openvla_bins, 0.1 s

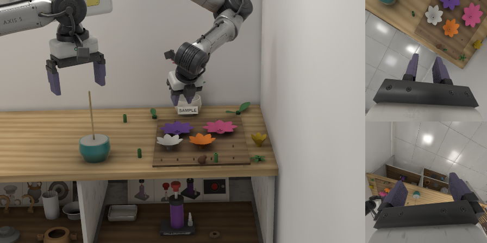R -233 -85 1336, 3 92 39, -86 23 -46, 94. L -4 -72 1829, -16 62 77, 93 -17 33, 34. Base. Camera 927, -3 -92 -39

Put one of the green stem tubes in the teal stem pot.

128 128 128 128 128 128 255 119 135 143 136 129 131 92 128 128 128
